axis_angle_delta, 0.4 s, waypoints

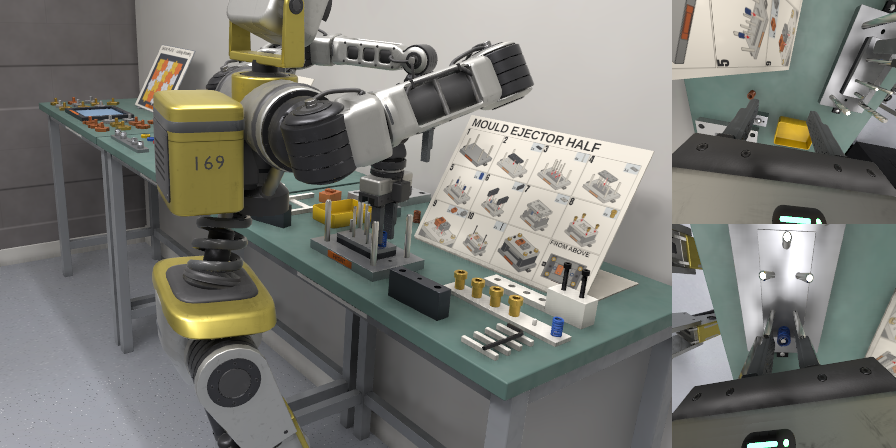R 300 64 66, 0 0 -100, 88 47 0, 28. L 441 220 176, 0 0 -100, -98 -22 0, 68. Base. Camera -265 -1011 488, 38 87 -32, 92 -38 4

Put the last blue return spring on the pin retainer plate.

right position: 0.2 -0.8 5.2
left rotation: -0.21 -0.97 0.09 0.1
base: 0.0 0.0 0.0
